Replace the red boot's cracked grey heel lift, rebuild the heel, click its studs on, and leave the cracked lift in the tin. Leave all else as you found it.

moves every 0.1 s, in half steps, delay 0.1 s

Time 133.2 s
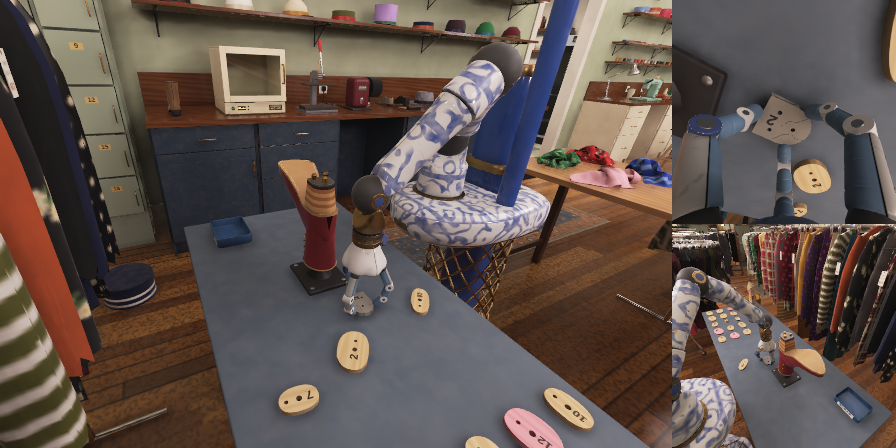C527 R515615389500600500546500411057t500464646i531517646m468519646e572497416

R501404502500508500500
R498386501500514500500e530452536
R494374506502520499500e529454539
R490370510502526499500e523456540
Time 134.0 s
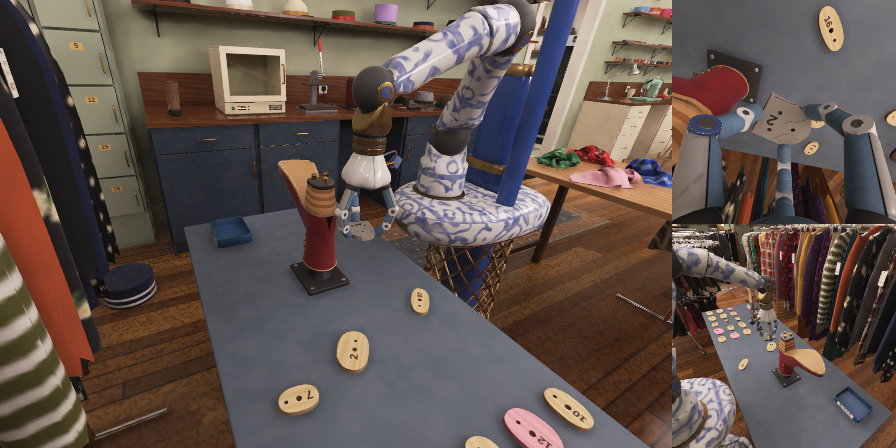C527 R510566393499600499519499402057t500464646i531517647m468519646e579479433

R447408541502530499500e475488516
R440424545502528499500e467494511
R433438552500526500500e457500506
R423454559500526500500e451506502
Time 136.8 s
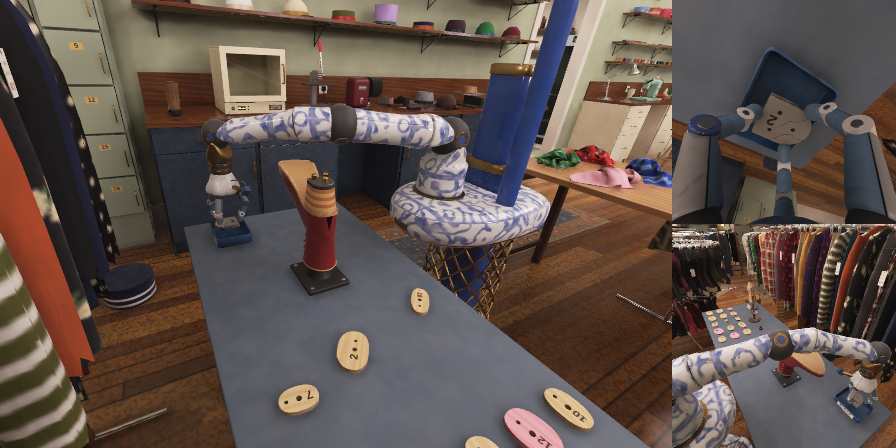C527 R421609464500600500412500453057t500464646i531517647m468519647e502535458

R504508503500504500500
R505520504500506500500
R500532500
R496538497
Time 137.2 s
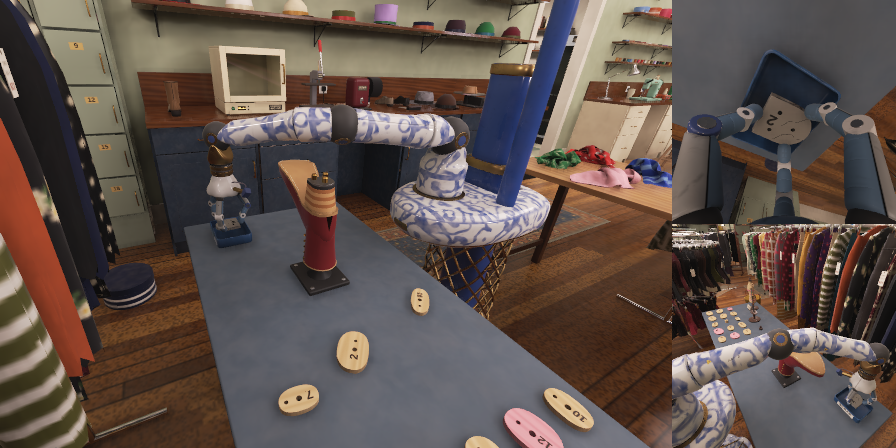C527 R421611465500600500411500455057t500464646i531517647m468519647e502536458

R496534497
R497524499
R499514498i493497498m505496499
hold
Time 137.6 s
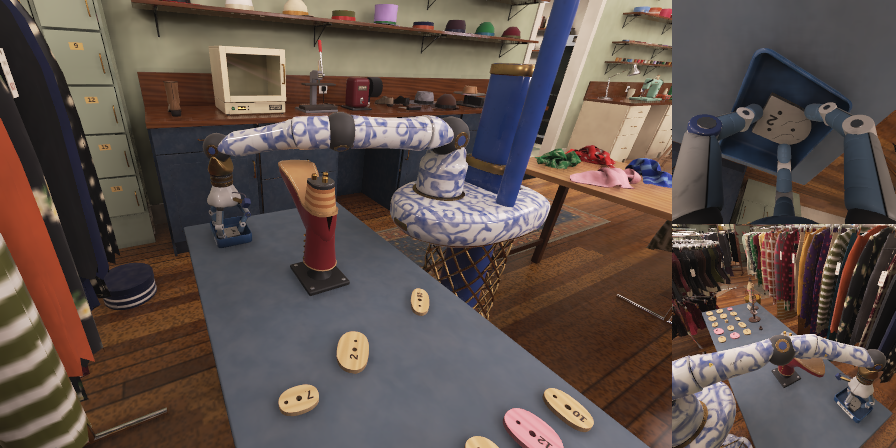C527 R420618464500600500410500455056t500464646i531517646m468519647e501540459

R500502500
hold
Rt500503499i496498499m505498499
Rt500501500i499499500m502499500
Rt500499500i501500500m499500500
R500500500t500499500i501501500m499501500
Rt500498500i502501500m498501500
Rt500498500i502501500m498501500
Rm498501500
Ri501501500
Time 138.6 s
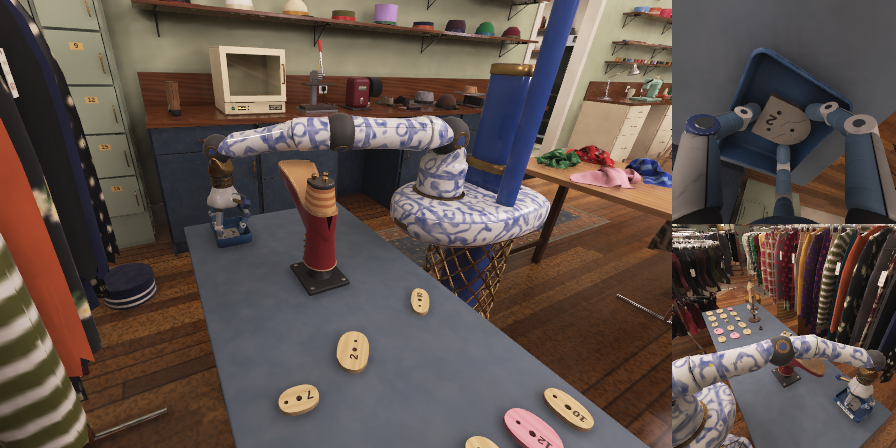C527 R420618464500600500410500455063t500461647i532519646m464520647e501540459

Ri501501500m499501500
Rm499501500
Ri501501500
R500498500
R500492500
R500464500i501501500m501500500
R501432502
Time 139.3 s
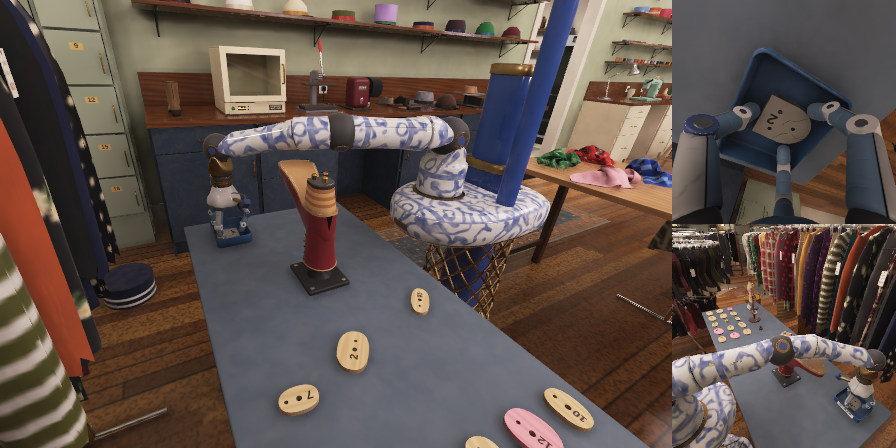C527 R420615464500600500410500455064t500461647i533519646m464520647e501538459

R501414502m502499500
R500408500i501500501
R502410499m501500500
R503416501
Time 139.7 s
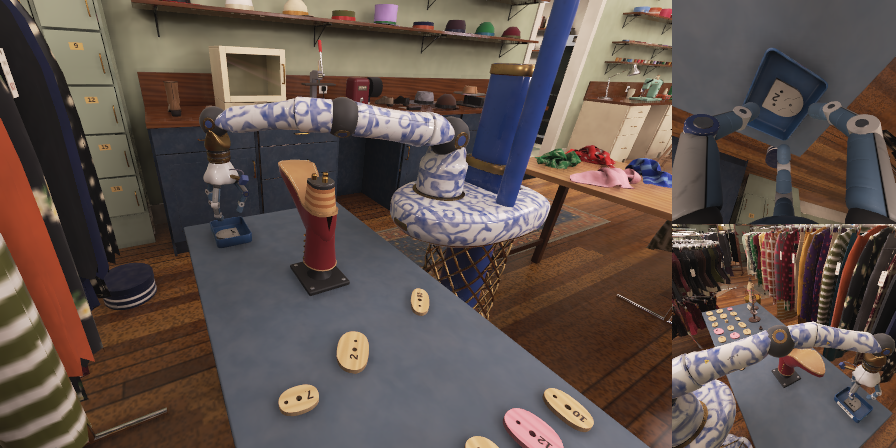C527 R420596464499600500411499455064t500461647i535520647m465520647e502528460

R503434501500500500500
R501456502
R500478500
hold
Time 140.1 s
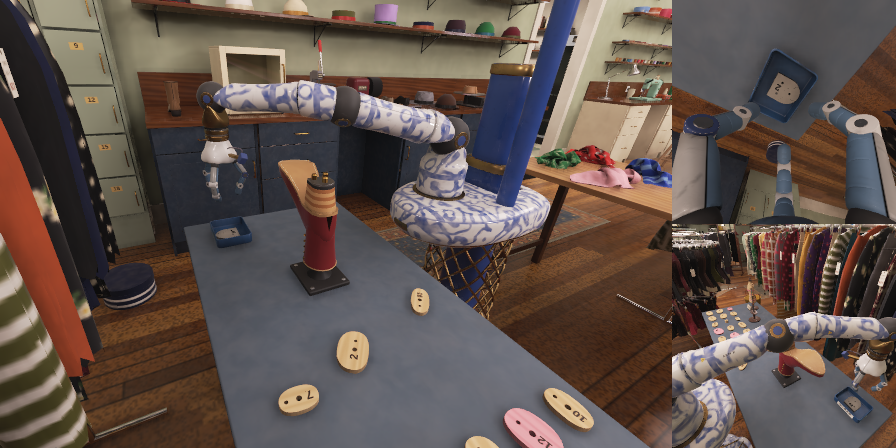C527 R420585464499600500411499455064t500461647i535520647m465520647e503524462

hold
R500500500
hold
hold
